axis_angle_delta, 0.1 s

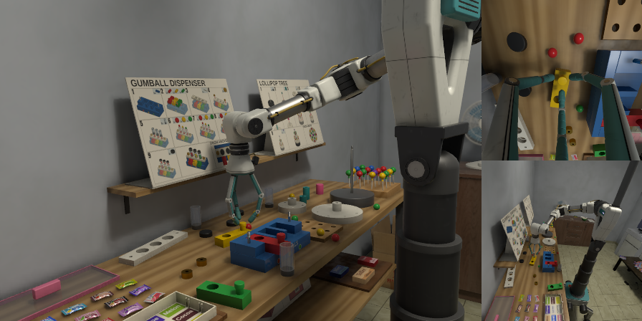R 559 -3 861, 0 0 -100, -94 35 0, 36, tips 0 -24 199, 21 12 200, -21 12 200. Base. Camera -308 808 1235, 72 -68 -16, -69 -72 -4

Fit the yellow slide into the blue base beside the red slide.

position: -0.1 0.0 -1.2; rotation: -0.39 -0.40 0.83 0.3; gripper: 2.9; thumb: 0.0 0.5 0.0; index: -0.6 -0.2 0.0; middle: 0.5 -0.3 0.0
base: 0.0 0.0 0.0
